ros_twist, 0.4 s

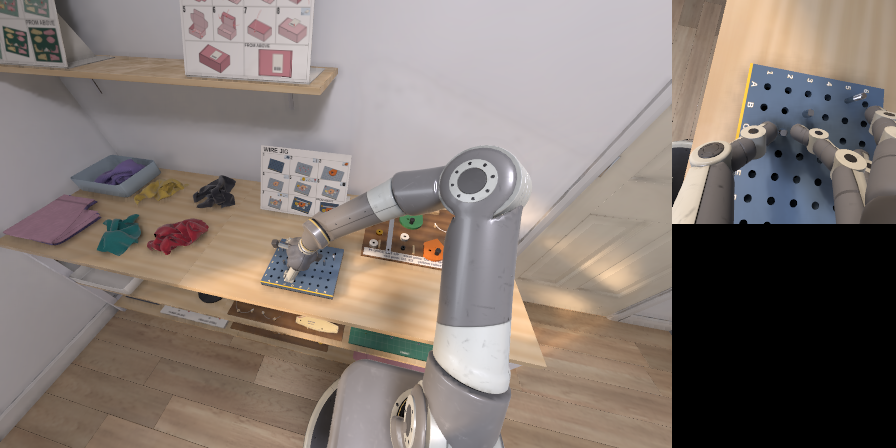R 420 436 53, 2 48 -88, 99 11 8, 15, tips 0 -20 176, 30 102 173, 0 18 178, -30 101 173. Base. Camera 18 174 758, 67 15 -72, 21 -98 0

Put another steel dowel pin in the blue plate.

twist: {linear: {x: 0.000, y: -0.001, z: 0.037}, angular: {x: 0.00, y: 0.00, z: 0.00}}
gripper: {position: 0.017}
thumb: {thumb_x: 0.000, thumb_y: -0.003, thumb_z: 0.000}
index: {index_x: 0.000, index_y: 0.030, index_z: -0.022}
middle: {middle_x: 0.000, middle_y: 0.000, middle_z: 0.000}
ring: {ring_x: 0.000, ring_y: 0.035, ring_z: -0.024}
cmd_vel: {linear: {x: 0.000, y: 0.000}, angular: {z: 0.000}}
